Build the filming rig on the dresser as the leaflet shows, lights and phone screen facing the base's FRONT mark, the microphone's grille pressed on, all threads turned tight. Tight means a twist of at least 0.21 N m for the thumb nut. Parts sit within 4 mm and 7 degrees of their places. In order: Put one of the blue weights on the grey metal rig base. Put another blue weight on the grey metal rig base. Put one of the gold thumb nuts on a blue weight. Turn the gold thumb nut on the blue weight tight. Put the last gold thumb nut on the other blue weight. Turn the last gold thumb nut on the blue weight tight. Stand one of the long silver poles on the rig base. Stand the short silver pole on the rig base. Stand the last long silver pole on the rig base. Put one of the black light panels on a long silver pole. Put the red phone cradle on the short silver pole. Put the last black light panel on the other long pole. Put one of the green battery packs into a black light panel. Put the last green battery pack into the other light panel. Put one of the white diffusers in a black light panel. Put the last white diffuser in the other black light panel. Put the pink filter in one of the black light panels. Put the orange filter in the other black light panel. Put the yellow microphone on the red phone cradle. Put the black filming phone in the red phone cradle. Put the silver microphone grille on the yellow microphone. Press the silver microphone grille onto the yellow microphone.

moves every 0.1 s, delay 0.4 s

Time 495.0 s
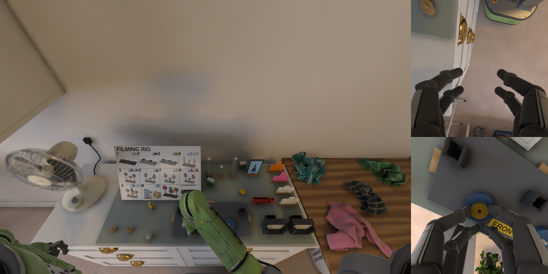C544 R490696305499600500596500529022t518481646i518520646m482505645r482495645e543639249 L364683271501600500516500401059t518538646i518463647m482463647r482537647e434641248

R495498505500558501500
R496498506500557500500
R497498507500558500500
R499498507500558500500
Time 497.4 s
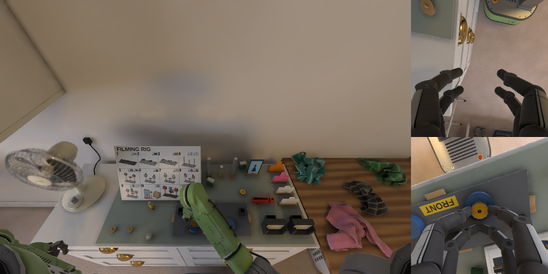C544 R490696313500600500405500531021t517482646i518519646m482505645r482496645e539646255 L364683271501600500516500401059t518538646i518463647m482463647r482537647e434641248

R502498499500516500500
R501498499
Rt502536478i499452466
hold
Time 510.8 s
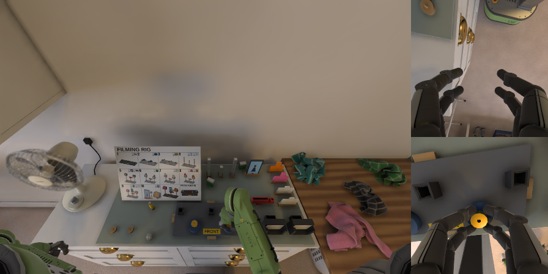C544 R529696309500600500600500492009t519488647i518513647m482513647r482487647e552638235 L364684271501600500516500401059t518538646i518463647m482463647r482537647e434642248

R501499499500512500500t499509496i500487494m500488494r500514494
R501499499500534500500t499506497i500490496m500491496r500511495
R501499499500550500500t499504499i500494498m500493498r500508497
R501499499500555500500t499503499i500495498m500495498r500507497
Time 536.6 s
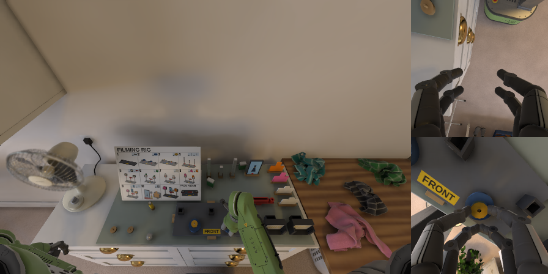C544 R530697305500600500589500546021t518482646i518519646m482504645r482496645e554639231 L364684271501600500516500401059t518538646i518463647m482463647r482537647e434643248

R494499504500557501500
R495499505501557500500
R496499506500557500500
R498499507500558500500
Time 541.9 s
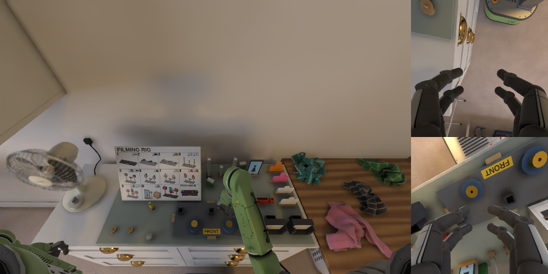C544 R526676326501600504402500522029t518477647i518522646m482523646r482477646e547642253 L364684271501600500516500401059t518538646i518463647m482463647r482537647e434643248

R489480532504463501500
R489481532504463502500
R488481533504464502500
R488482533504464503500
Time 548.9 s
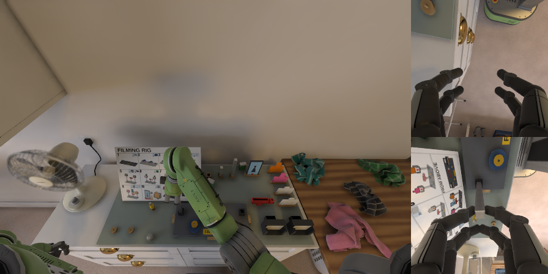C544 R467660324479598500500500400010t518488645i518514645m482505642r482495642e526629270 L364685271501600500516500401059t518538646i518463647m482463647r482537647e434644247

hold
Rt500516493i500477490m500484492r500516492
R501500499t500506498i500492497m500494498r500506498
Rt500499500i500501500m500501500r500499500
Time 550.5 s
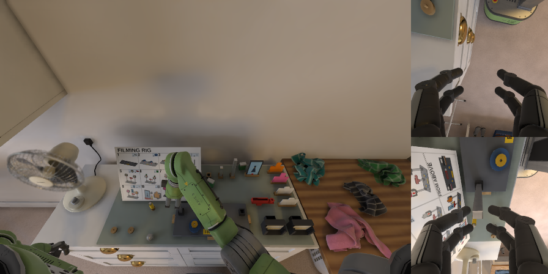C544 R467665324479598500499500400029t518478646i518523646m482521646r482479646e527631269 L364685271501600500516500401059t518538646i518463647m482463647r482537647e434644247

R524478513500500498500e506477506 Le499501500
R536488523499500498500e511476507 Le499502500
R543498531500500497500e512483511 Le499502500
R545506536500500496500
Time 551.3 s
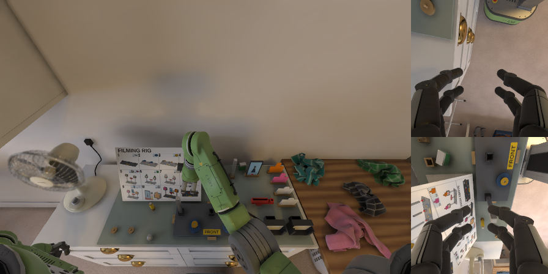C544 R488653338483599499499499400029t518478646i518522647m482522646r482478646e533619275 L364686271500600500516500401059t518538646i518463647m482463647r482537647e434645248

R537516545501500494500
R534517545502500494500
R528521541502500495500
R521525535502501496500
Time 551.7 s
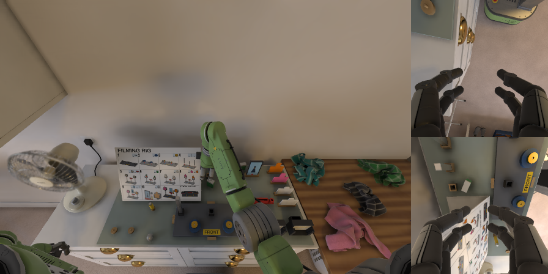C544 R506660357491600499500499400029t518478646i518522647m482522646r482478646e535616286 L364686271501600500516500401059t518538646i518463647m482463647r482537647e434645247

R512526521502501497500
R504524507
R500514500
R500504499
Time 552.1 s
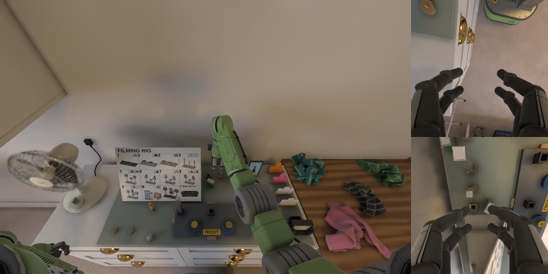C544 R518669375499600499499499400029t518478646i518522647m482522646r482478646e537613300 L364686270500600500516500401059t518538646i518463647m482463647r482537647e434645247

hold
hold
hold
hold
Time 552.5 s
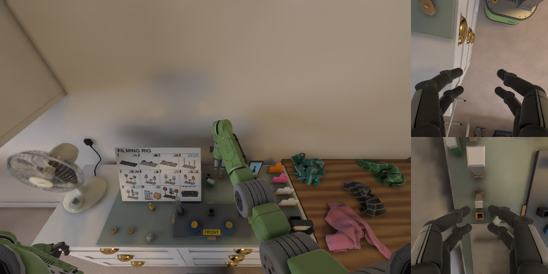C544 R519676377500600500499500400029t518478646i518522647m482522646r482478646e537614301 L364686270501600500516500401059t518538646i518463647m482463647r482537647e434645247

R501501499
R501511499500499500500
R501521499
R501524499
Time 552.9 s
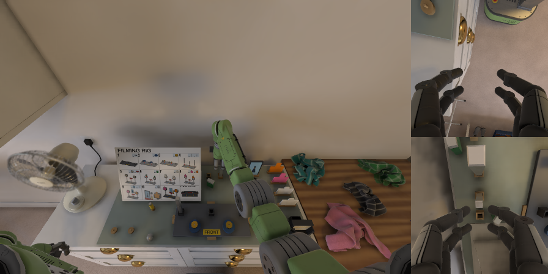C544 R519676377500600500499500400029t518478646i518522647m482522646r482478646e537615301 L364686270501600500516500401059t518538646i518463647m482463647r482537647e434645247

R501520500500500500500
R501512499
hold
hold
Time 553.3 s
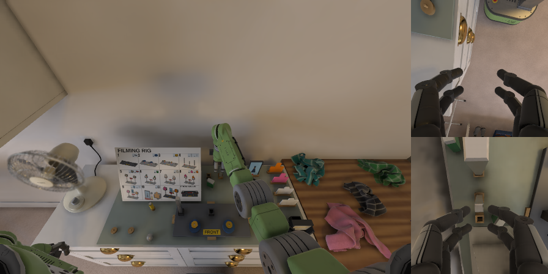C544 R519684377500600500500500400029t518478646i518522647m482522646r482478646e537616302 L364686270501600500516500401059t518538646i518463647m482463647r482537647e434645247

Rt500501500i500497499m500498500r500502500
Rt500507500i500491499m500492500r500508500
Rt500511501i500489500m500489501r500511501
Rt500505500i500496500m500496500r500504500
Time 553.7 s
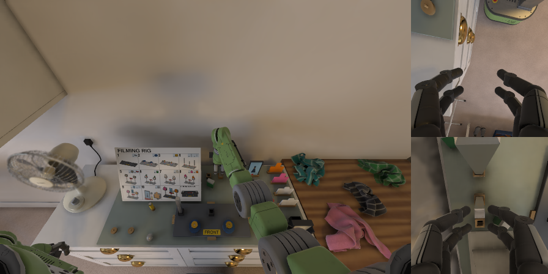C544 R519687377500600500500500400029t518478646i518522647m482522646r482478646e537617302 L364686270501600500516500401059t518538646i518463647m482463647r482537647e434645247

Rt500506498i500490497m500490497r500510497
Rt500512493i500479490m500481490r500519490
Rt500520490i500470483m500471484r500528484
Rt500520490i500471484m500478487r500522487
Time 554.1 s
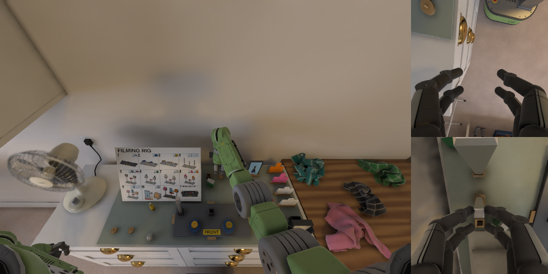C544 R519687377500600500500500400014t518485647i518515647m482514647r482486647e537617302 L364686270501600500516500401059t518538646i518463647m482463647r482537647e434645247

Rt500521490i500470484m500479488r500521488
hold
R501497499
R501488498
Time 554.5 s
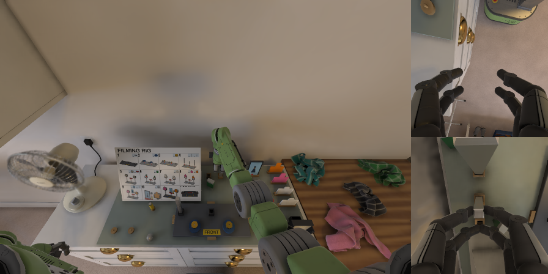C544 R519687377500600500500500400010t518486645i518512645m482505642r482495642e537617302 L364686270501600500516500401059t518538646i518463647m482463647r482537647e434645247

R501478497
R500473494
R499473488
R496476472500501500500
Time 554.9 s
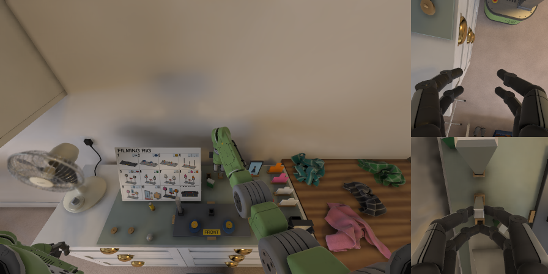C544 R519683377500600500500500400010t518487645i518512646m482505642r482495642e537617301 L364686270501600500516500401059t518538646i518463647m482463647r482537647e434645247

R492480458
R489486448
R488490445
R487493445
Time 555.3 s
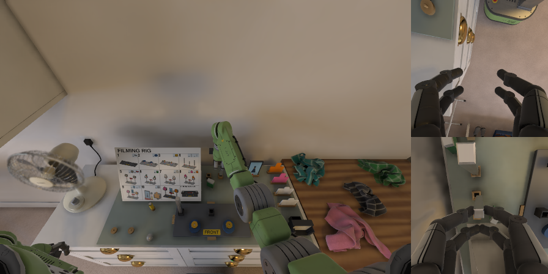C544 R518674371500600501499501400010t518487645i518512646m482505642r482495642e537618295 L364686270501600500516500401059t518538646i518463647m482463647r482537647e434645247

R486496445
R485498446
R485499449
R486503458
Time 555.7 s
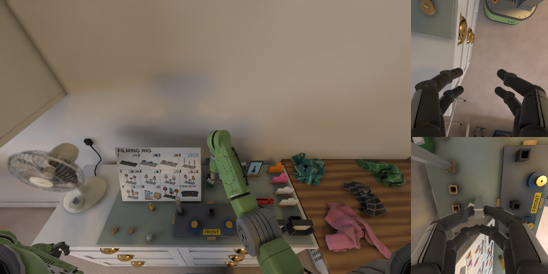C544 R513668349500600502499502400010t518487645i518512646m482505642r482495642e538624277 L364686271501600500516500401059t518538646i518463647m482463647r482537647e434645248

R489509469
R494515482
R498518493
R500513499
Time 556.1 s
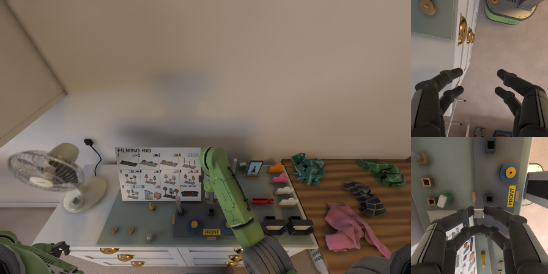C544 R506668328500600501499501400010t518487645i518512646m482505642r482495642e540627261 L364686271501600500516500401059t518538646i518463647m482463647r482537647e434645248

hold
hold
R501499498
hold
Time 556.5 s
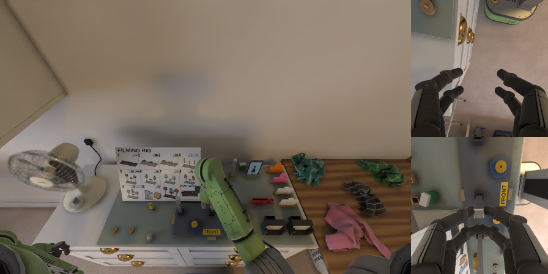C544 R504675324500600500499500400010t518487645i518512646m482505642r482495642e541631258 L364686271501600500516500401059t518538646i518463647m482463647r482537647e434645248

hold
R501504500499501500500
R501509500
R501511500
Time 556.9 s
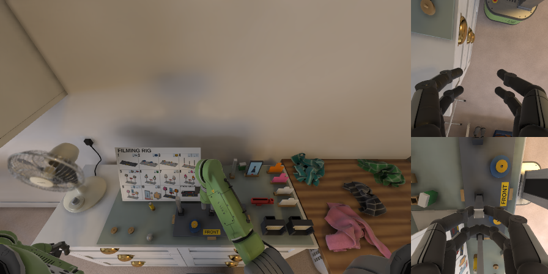C544 R504675323500600500499500400010t518487645i518512646m482505642r482495642e541631258 L364686271501600500516500401059t518538646i518463647m482463647r482537647e434645248

R501512500
R501514499
R501516499
R501510499
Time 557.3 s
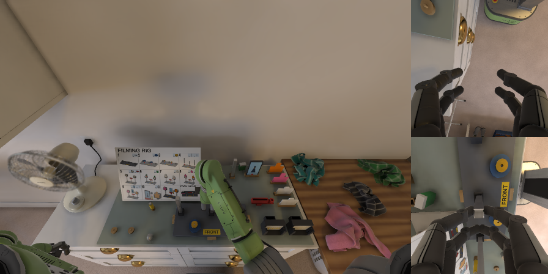C544 R504678324500600499498499400010t518487645i518512646m482505642r482495642e541632259 L364686271501600500516500401059t518538646i518463647m482463647r482537647e434645248

R501503499
hold
hold
Rt500510496i500484493m500489495r500511495
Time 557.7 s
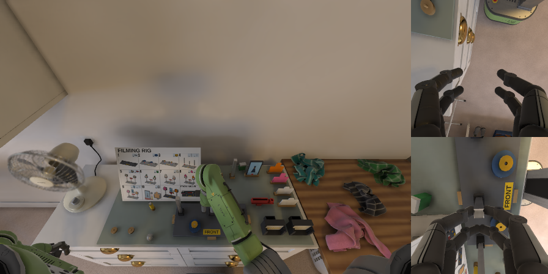C544 R504684324500600499498499400010t518487645i518512646m482505642r482495642e541635258 L364686271501600500516500401059t518538646i518463647m482463647r482537647e434645248

Rt500499500i500499500m500499500r500501500
Ri500501500m500501500r500499500
Rt500499500i500501500m500501500r500499500
Rt500499500i500502500m500501500r500499500
Rt500498500i500502500m500502500r500498500
Rt500492500i500508500m500510501r500490501
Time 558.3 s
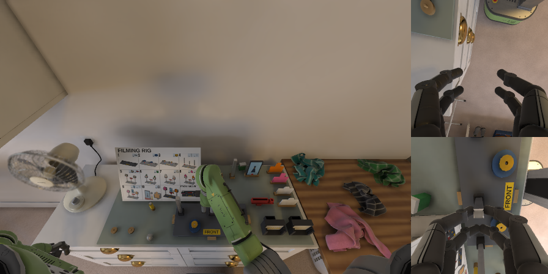C544 R504684324500600499498499400014t518484646i518515646m482507643r482493643e541635258 L364686271501600500516500401059t518538646i518463647m482463647r482537647e434645248

Rt500493500m500512502r500488502
Rt500496500m500511502r500489502
Rm500507502r500493502
R501494499t500500501m500505502r500496502
R501483499m500503501r500497501
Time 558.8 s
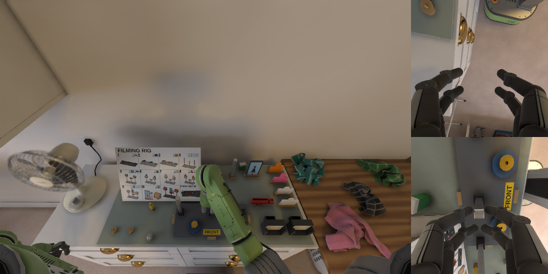C544 R504684324500600499498499400026t518478646i518520646m482515644r482485644e541635258 L364686271501600500516500401059t518538646i518463647m482463647r482537647e434645248

R501476500500501500500
R503474502500504501500
R509472511500511502500
R518470524501521503500
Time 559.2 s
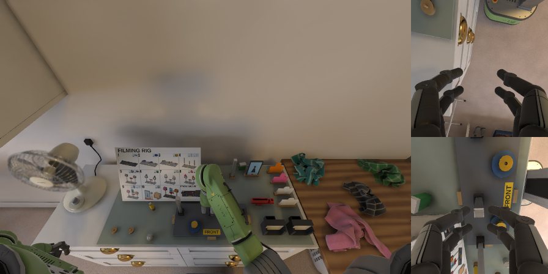C544 R504679324500600499498499400030t518477647i518523646m482522647r482478646e541634258 L364686271501600500516500401059t518538646i518463647m482463647r482537647e434645248

R525472535501529503500
R528476540501534504500e502487526 Le500501500
R529479540502536504500e504491526
R529481539504536504500e505496525
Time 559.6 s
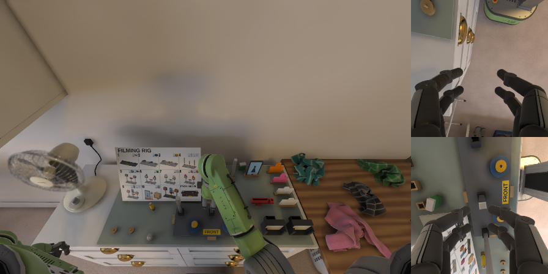C544 R508669330497600500480500402030t518477647i518523646m482523647r482477646e541629263 L364686271501600500516500401059t518538646i518463647m482463647r482537647e434645248

R529483538504537503500 Le501497500
R530485538505537503500
R531487541506537502500
R531490543505536501500
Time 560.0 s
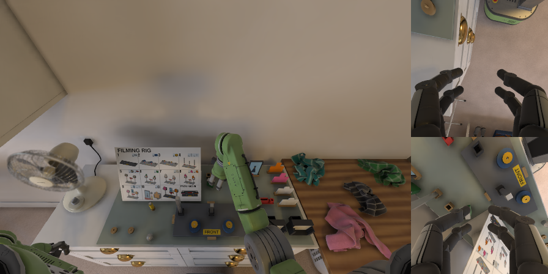C544 R520658347493600506433499426030t518477647i518523646m482523647r482477646e542624274 L364685271501600500516500401059t518538646i518463647m482463647r482537647e433645247

R530493542505532501500
R526498538504525500500
R518505527503517500500
R509512514503509500500
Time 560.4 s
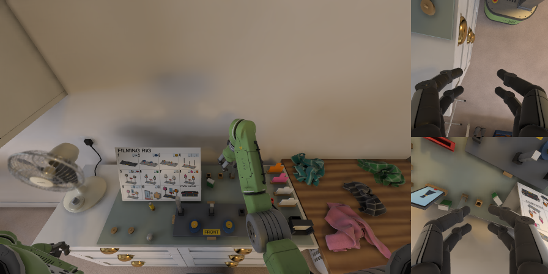C544 R535653368496599517402500479030t518477647i518523646m482523647r482477646e545623286 L364686271501600500516500401059t518538646i518463647m482463647r482537647e434645248

R503512504
R501506499
hold
R500500499500500500500
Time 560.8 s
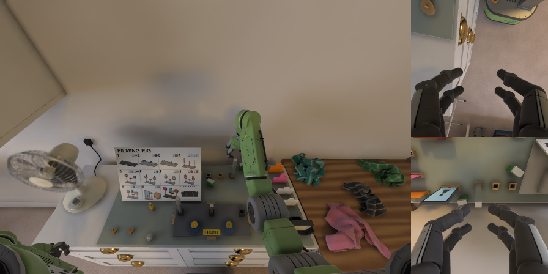C544 R541656378500598520400500500030t518477647i518523646m482523647r482477646e547622294 L364686270501600500516500401059t518538646i518463647m482463647r482537647e434645247

hold
R501500499
R501506500
R501517502
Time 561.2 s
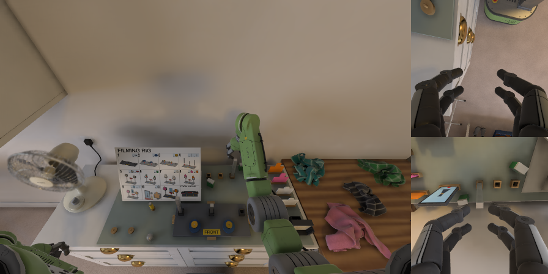C544 R541657379500598521400500501030t518477647i518523646m482523647r482477646e547623294 L364686271501600500516500401059t518538646i518463647m482463647r482537647e434645247

R501523504
R501523504
R501516503
R501507501
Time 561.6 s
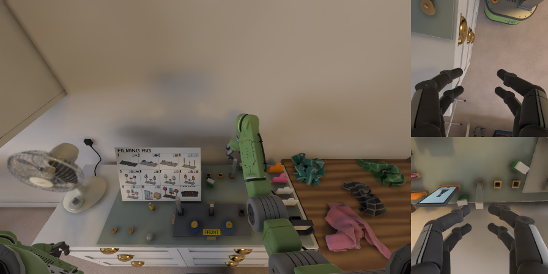C544 R541661380500598521400500501030t518477647i518523646m482523647r482477646e547624294 L364686270501600500516500401059t518538646i518463647m482463647r482537647e434645247

hold
hold
Rt500506500i500495500m500494500r500505500
Rt500512500i500490500m500489500r500511500
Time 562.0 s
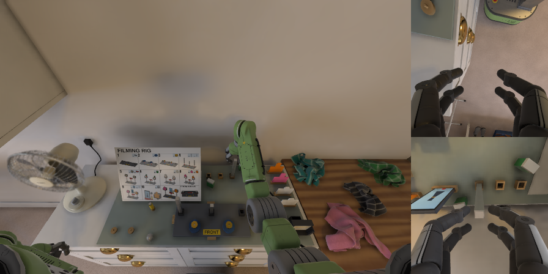C544 R541669381500598520400500501030t518477647i518523646m482523647r482477646e547626294 L364686270501600500516500401059t518538646i518463647m482463647r482537647e434645247

Ri500489500m500489500r500512500
Ri500496500m500495500r500505500
Rt500502499
Rt500510495i500488495m500489495r500510495
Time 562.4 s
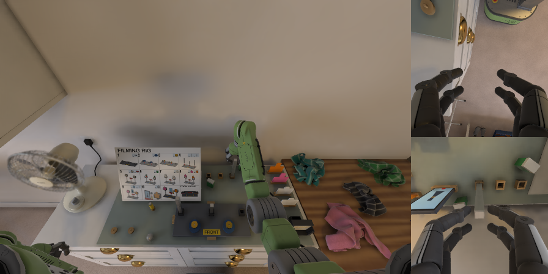C544 R541668381500598521400500501020t518483647i518519646m482518647r482481647e547626294 L364686270501600500516500401059t518538646i518463647m482463647r482537647e434645247

Rt500517492i500476489m500479489r500521489
Rt500520490i500471485m500475486r500524487
Rt500520490i500470485r500520489
Ri500471485
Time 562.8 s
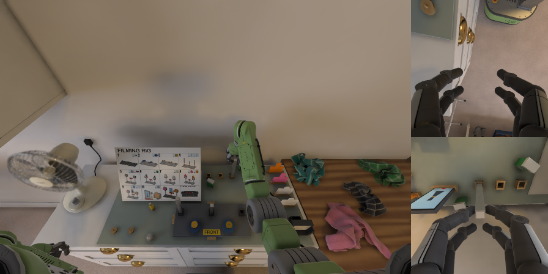C544 R541668381500598521400500501012t518488647i518516647m482511646r482489646e547626294 L364686270501600500516500401059t518538646i518463647m482463647r482537647e434645247

R501493498t500519490r500519490
R501483498i500472486m500482490
R499477497
R497477497t500518491i500473486r500518490
R489477495
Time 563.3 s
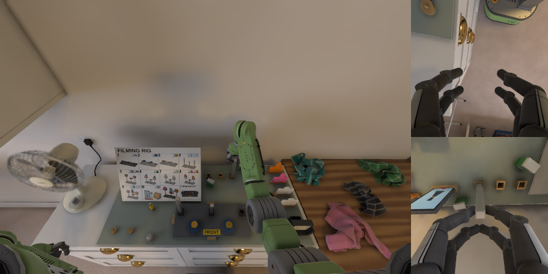C544 R541668381500598521400500501010t518489646i518515646m482505643r482495643e547626293 L364686270501600500516500401059t518538646i518463647m482463647r482537647e434645247

R478475492
R474476490
R478481491
R486487494
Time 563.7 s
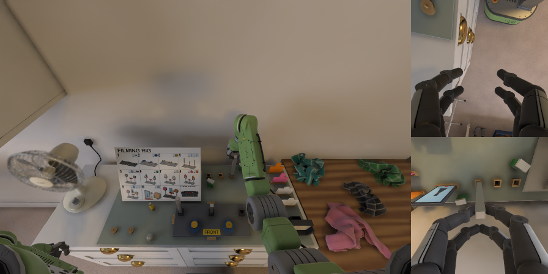C544 R539658380500598521400500501010t518489646i518515646m482505643r482495643e545623295 L364686270501600500516500401059t518538646i518463647m482463647r482537647e433645247

hold
R501499499500501500500
hold
R501499499
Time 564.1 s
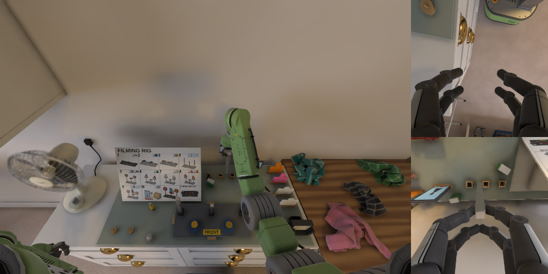C544 R529650377500598521400500501010t518489646i518515646m482505643r482495643e542620295 L364686270501600500516500401059t518538646i518463647m482463647r482537647e434645247

B497498500
B489493500
B478486500
B466479500
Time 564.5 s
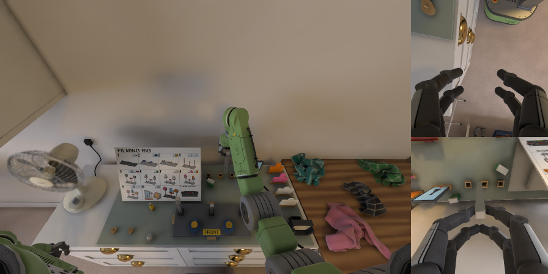C544 R529650377501598521400500501010t518489646i518515646m482505643r482495643e541620294 L364686270500600500516500401059t518538646i518463647m482463647r482537647e434645247

B457473500
B451470500
B449468500
B450469500
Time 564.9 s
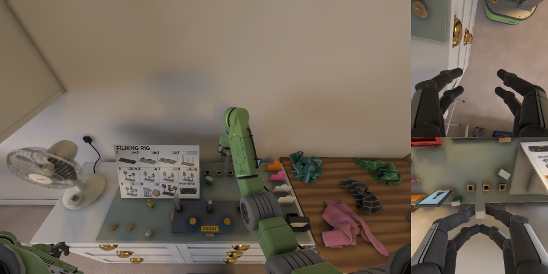C545 R530650375501598521400501501010t518489646i518515646m482505643r482495643e543620291 L365686268501600499516499401059t518538646i518463647m482463647r482537647e436645244

B454471500
B460475500
B469481500
B479488500
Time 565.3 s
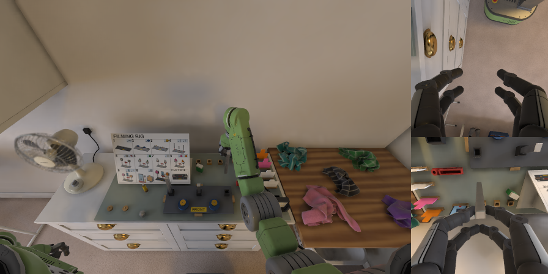C544 R529649377500598521400500501010t518489646i518515646m482505643r482495643e540620296 L363685271500600501516501401059t518538646i518463647m482463647r482537647e433645249

B491494500
hold
hold
hold
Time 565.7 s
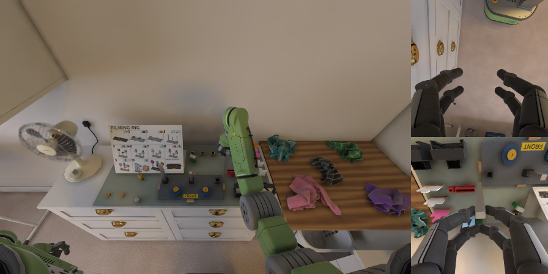C544 R529649378500598521400500501010t518489646i518515646m482505643r482495643e540620296 L363685272500600501516501401059t518538646i518463647m482463647r482537647e432645249

hold
hold
hold
hold
